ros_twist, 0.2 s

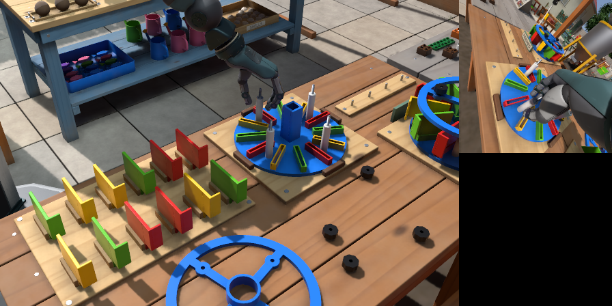R 787 69 73, 2 3 -100, 100 3 2, 31, tips 15 24 125, 21 70 126, 4 70 125. Base. Camera 965 -835 680, -20 74 -64, 96 26 0

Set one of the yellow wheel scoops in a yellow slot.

twist: {linear: {x: 0.000, y: 0.001, z: 0.123}, angular: {x: 0.00, y: 0.00, z: 0.00}}
gripper: {position: 0.030}
thumb: {thumb_x: 0.000, thumb_y: 0.000, thumb_z: 0.000}
index: {index_x: 0.000, index_y: 0.000, index_z: 0.000}
middle: {middle_x: 0.000, middle_y: -0.008, middle_z: 0.002}
cmd_vel: {linear: {x: 0.000, y: 0.000}, angular: {z: 0.00}}
